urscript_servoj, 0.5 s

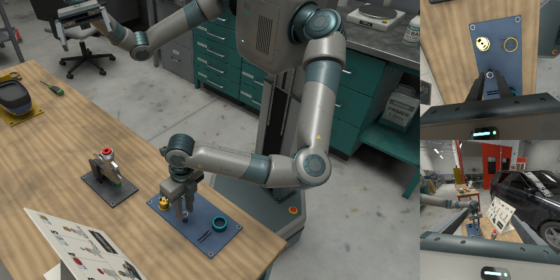R joints 50 27 -4 96 -81 85 -24, 670 -160 464, 22 96 -19, 96 -25 -15, 128. L joints 48 37 -50 94 58 -102 144, 621 273 52, 0 -1 -100, -98 -20 0, 32. Torso joints 787. Base. Camera 921 822 889, -44 -61 -66, -82 58 1
servoj([0.8809, 0.4674, -0.0745, 1.6746, -1.4053, 1.4899, -0.4268]) # right
rq_move(0) # right
servoj([0.8433, 0.6475, -0.8777, 1.6462, 1.0143, -1.7719, 2.5076]) # left
rq_move(191) # left
set_torso([0.787])
set_base([0.000, 0.000, 0.0000])

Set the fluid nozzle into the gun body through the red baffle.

servoj([0.8340, 0.6441, -0.8813, 1.6364, 1.0045, -1.7587, 2.5021]) # left
rq_move(229) # left
set_base([0.000, 0.000, 0.0002])
